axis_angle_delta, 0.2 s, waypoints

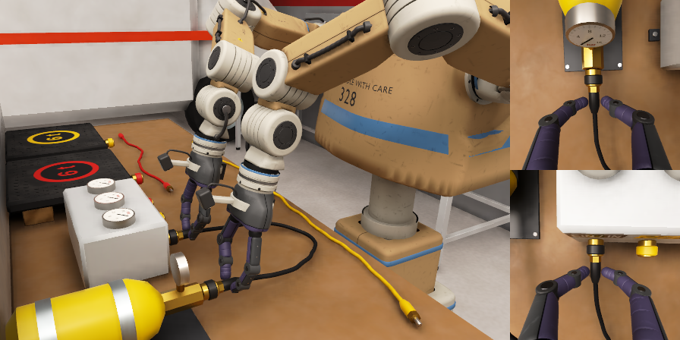R 477 -37 62, 26 -1 -97, -2 -100 0, 17, tips 0 -16 145, 0 18 146. L 476 141 62, 27 0 -96, 1 -100 0, 18, tips 0 17 145, 0 -18 146. Base. Camera 716 658 448, -45 -83 -35, -88 47 1

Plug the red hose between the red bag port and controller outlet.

right position: -0.7 -0.1 1.9; rotation: -0.07 0.13 -0.99 0.5; gripper: 2.7; thumb: 0.0 -0.6 0.1; index: 0.0 0.4 0.1
left position: -0.8 0.1 1.8; rotation: 0.34 0.93 0.09 0.5; gripper: 2.8; thumb: 0.0 0.5 0.0; index: 0.0 -0.4 0.0
base: 0.0 0.0 0.0
